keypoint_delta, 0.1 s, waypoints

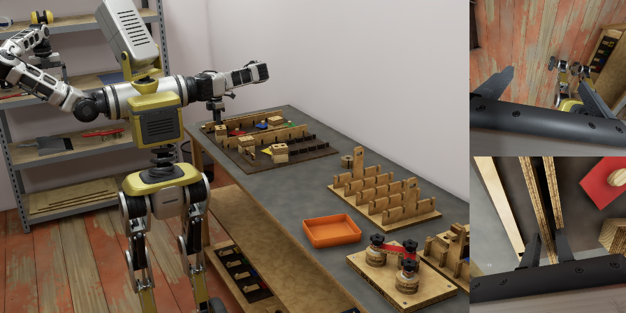R -130 818 2235, 0 100 -1, 39 -1 -92, 25. L -755 492 1881, 0 100 0, 92 0 40, 110. Base. Camera 1713, -2 41 91, 100 6 0

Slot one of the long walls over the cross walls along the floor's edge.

R500500499510499479490500525 L500500500 B499500500
